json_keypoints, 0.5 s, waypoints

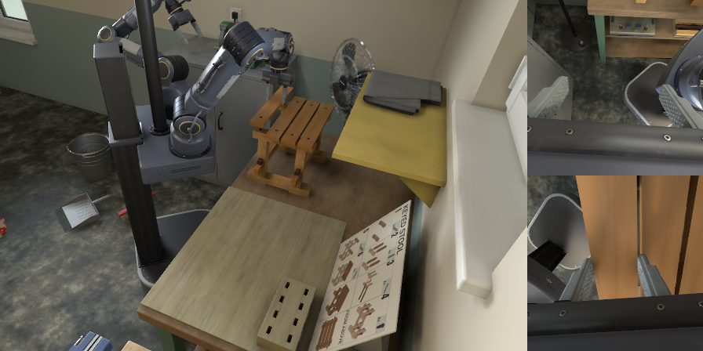R 410 -113 289, 0 0 -100, 74 -67 0, 52. L 190 383 376, 43 -44 -79, -71 -70 0, 110. Base. Camera -101 -1291 928, 30 72 -62, 94 -34 5
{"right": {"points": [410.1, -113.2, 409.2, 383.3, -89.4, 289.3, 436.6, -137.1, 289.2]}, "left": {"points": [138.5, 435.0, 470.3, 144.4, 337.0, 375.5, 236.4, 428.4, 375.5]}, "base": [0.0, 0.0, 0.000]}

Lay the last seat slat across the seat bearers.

{"right": {"points": [410.1, -115.5, 410.0, 386.9, -95.0, 290.0, 432.7, -136.2, 289.9]}, "left": {"points": [138.2, 434.8, 470.4, 144.1, 336.8, 375.6, 236.2, 428.2, 375.7]}}
